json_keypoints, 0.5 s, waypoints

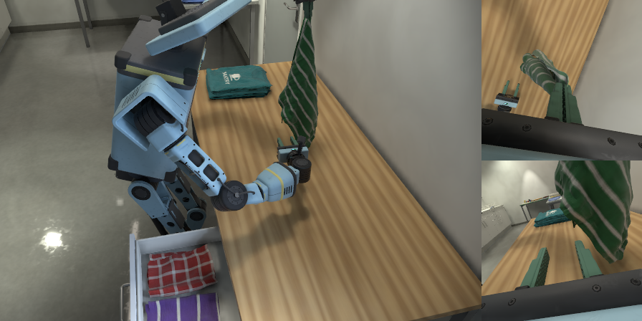R 456 45 938, -21 97 -9, 98 21 0, 42. L 513 220 1383, 14 28 -95, 90 36 24, 2. Base. Camera 317 -1238 1893, -2 77 -64, 100 4 0
{"right": {"points": [481.4, -71.8, 948.6, 425.7, 38.5, 937.5, 486.6, 51.6, 937.7]}, "left": {"points": [495.8, 186.5, 1496.3, 522.8, 224.3, 1385.2, 503.2, 216.4, 1379.9]}, "base": [0.0, 0.0, 0.000]}

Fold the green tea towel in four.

{"right": {"points": [481.7, -71.4, 948.9, 426.0, 38.8, 937.8, 486.9, 51.9, 938.0]}, "left": {"points": [505.4, 192.3, 1496.4, 518.9, 234.0, 1384.2, 504.1, 221.4, 1379.5]}, "base": [-0.1, 0.0, 0.000]}
